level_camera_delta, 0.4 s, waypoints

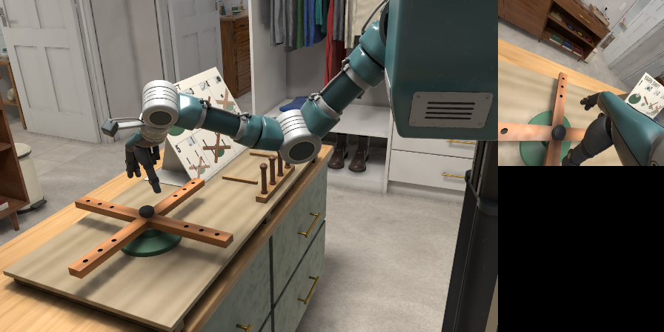R -256 428 914, 1 100 1, -62 0 78, 96, tips 15 -12 123, 24 105 125, 6 100 126, -10 40 66, -21 39 59. Base. Camera 619, -2 40 91, 100 4 0

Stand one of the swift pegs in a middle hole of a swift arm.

R515499514500500500488t500510502i500490501m500494499r500500499l500500500 B500500500
